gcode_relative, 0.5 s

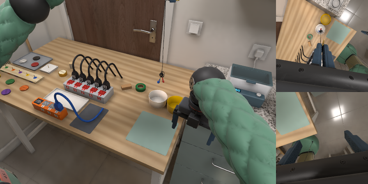R 572 -468 213, 0 0 -100, 0 -100 0, 110. L 804 -249 543, 11 -6 -99, -92 -38 -8, 5. Camera 161 -520 720, 63 40 -66, 54 -84 0

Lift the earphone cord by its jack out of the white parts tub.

T1 G91 G1 X0.1 Y-0.1 Z0.0
T2 G91 G1 X-75.6 Y-28.8 Z-6.0 A1.7 B3.3 C0.1 S0.0
